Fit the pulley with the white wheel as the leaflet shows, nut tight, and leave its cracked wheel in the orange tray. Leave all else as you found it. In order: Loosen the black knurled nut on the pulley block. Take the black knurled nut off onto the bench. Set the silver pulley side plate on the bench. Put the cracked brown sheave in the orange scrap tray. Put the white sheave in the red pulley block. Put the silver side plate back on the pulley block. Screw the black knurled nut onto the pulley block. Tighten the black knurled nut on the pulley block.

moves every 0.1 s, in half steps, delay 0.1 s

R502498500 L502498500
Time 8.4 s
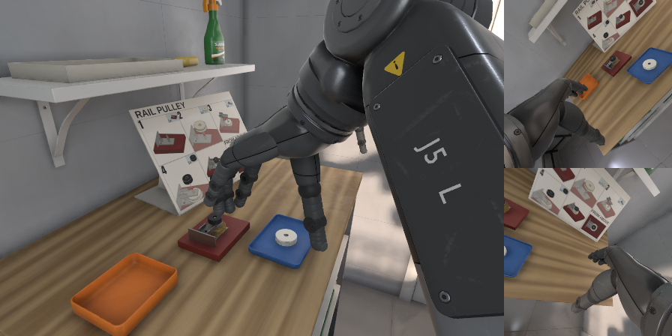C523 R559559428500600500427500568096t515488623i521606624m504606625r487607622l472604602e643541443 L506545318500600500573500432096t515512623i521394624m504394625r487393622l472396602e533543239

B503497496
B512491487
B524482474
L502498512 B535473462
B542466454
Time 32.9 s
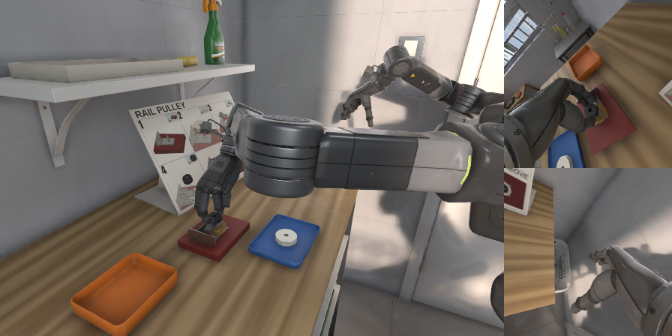C523 R592559495500600500449500586096t515488623i521606624m504606625r487607622l472604602e677541486 L479588389499600501535499594023t513473624i524435625m506434625r490458556l478458551e510530338

L504496497498416498500t504487497
L504496497498450498500e501486532
Lt503490498i499502500
L502496498500494500500t502488497i499503499
Lt502492498i499502499m500504498
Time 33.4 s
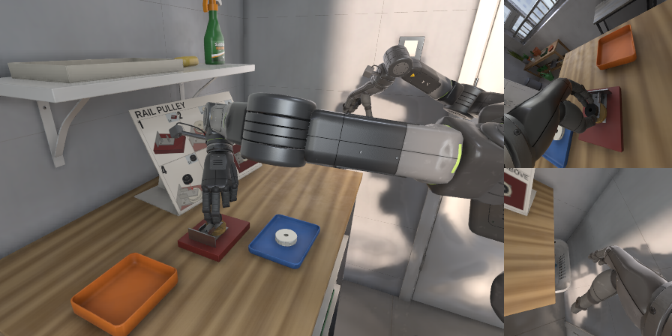C523 R592559495500600500449500586096t515488623i521606624m504606625r487607622l472604602e677541486 L479588389500600500496500600024t515473624i524434625m506433625r490458556l478458551e510527345

Lt502491498m500505498
L504496497500502500500t501495499i500501500m500503499
L504496497500504500500t500499500i500500501m500501500
L504496499500504500500t500501500i500499500m500499500
L502498500500504500500t500501500i500498500m500498500
L502496500500516500500t500501500i500497500m500497500
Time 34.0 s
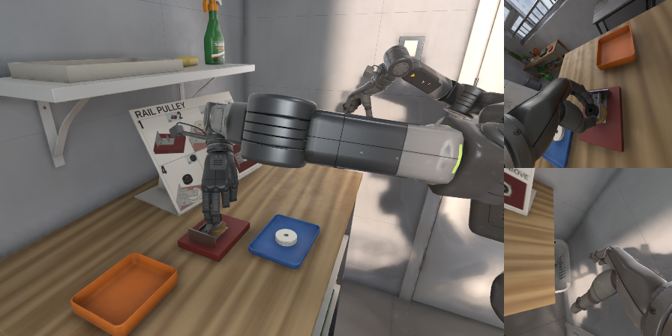C523 R592559495500600500449500586096t515488623i521606624m504606625r487607622l472604602e677541486 L479588389500600500497500600027t515475624i523434625m506433625r490458556l478458551e510527345

L502490500498538500500t500502500i500497500m500497500
L502488500500566500500t500507500i500493500m500494500r500502502l500501502e501494467
L504490499500598500500t500508500r500501504l501503503e508498444
L504494497500620500500t500505500m500496500l501502505e510508420
L504498497500630500500r500501506
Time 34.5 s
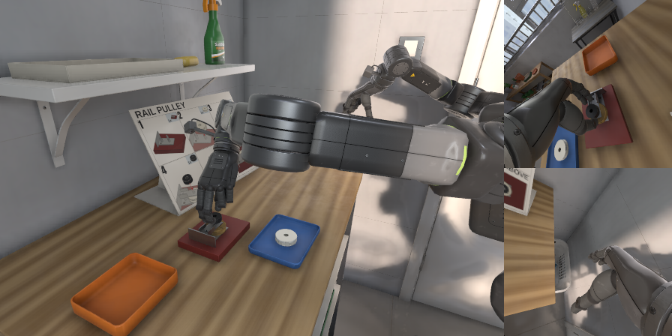C523 R592559495500600500449500586096t515488623i521606624m504606625r487607622l472604602e677541486 L479587389501600500536500593039t515481624i524427625m506426625r490459558l478460553e511526339

L502498502500632500500t500499500i500499500r500501505l500500502
L502498500500632500500r500501505l500500502
L504496499502632502500r500500502
L504496497502632500500r500500502l500500502
L502496500502628502500r500500501
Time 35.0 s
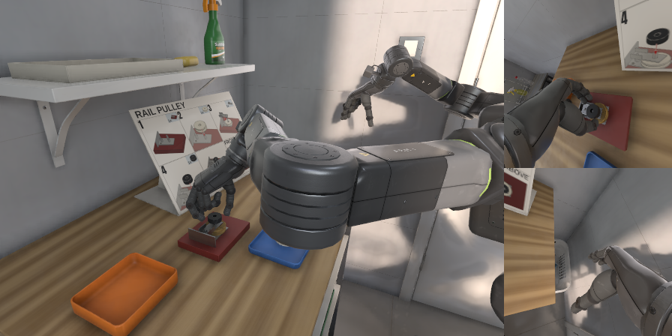C523 R592559495500600500449500586096t515488623i521606624m504606625r487607622l472604602e677541486 L479587389501600500600499501042t515482624i524425625m506425625r490460565l478461558e519541309

L502498500502620502500l501500502e542538431
L502498498502610500500
L500496498502604500500
L500496498502602500500
L500496498502602500500
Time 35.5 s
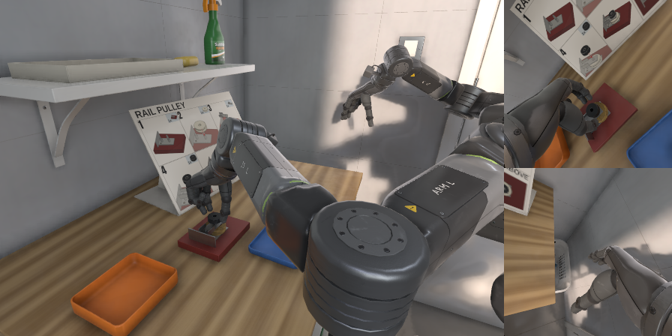C523 R592559495500600500449500586096t515488623i521606624m504606625r487607622l472604602e677541486 L480587389500600499566499425042t515482624i524425625m506425625r490460566l479461560e525546299

L500496500502604498500
L500496500502606498500
L502496500502612500500
L502496500502620500500
L502496500502628500500e448452603
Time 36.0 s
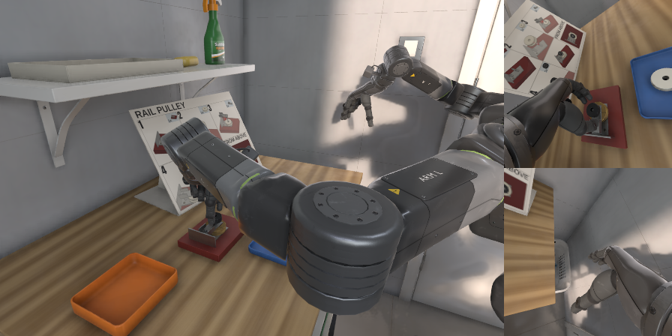C523 R592559495500600500449500586096t515488623i521606624m504606625r487607622l472604602e677541486 L479587389500600499476500403042t515482624i524425625m506425625r490460566l479461560e518540310

L502496502500630500500
L502496500500632502500e459454631
L504498501500634500500
L504496499500634500500
L504498499498634500500e490486611
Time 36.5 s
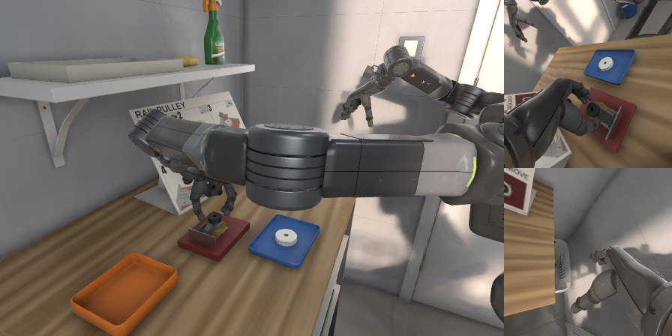C523 R592559495500600500449500586096t515488623i521606624m504606625r487607622l472604602e677541486 L479587389500600501407500464042t515482624i524425625m506425625r490460566l479461560e511532332

L504502497498618500500
L502506498496596501500e503480560
L502508498496560501500
L502502500498528502500
hold
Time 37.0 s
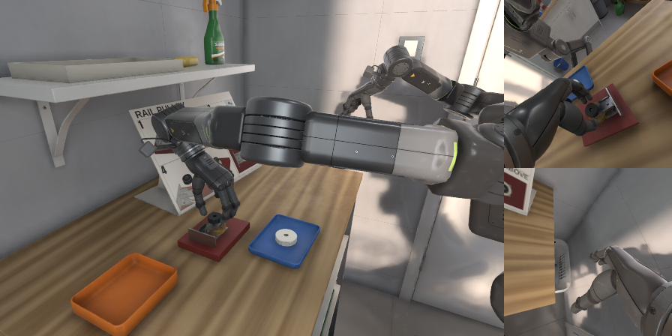C523 R592559495500600500449500586096t515488623i521606624m504606625r487607622l472604602e677541486 L479588389501600500413501549042t515482624i524425625m506425625r490460566l479461560e510528350

hold
hold
Lt500499500m500501500
L502496500500496500500t500493500i500506500m500507500
Lt500489500i500511500m500511500
L504496497500494500500t500498500i500500501m500501500
